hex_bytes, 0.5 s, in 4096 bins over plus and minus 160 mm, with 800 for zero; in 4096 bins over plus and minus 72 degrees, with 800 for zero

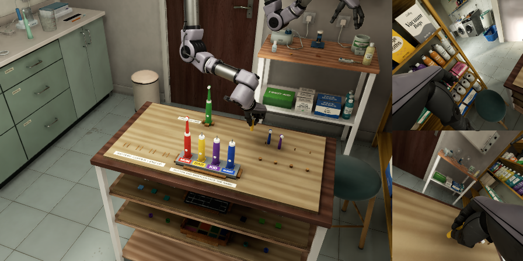R 245 827 1226, 5 100 5, 67 -7 74, 0, tips 16 39 123, 21 52 124, 5 56 125, -12 43 55, -28 40 51. L 677 491 1537, 0 100 0, -75 0 66, 96, tips 15 12 123, 26 -105 124, 5 -106 125, -16 -106 122, -40 -102 103. Base. Camera 953, 0 58 82, 100 0 0

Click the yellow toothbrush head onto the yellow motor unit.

84B6D175D7F67F77E3FFF800800800800800800800800800800800800800800800800800800800800800000800800800800800800800800800800800800800800800809800800
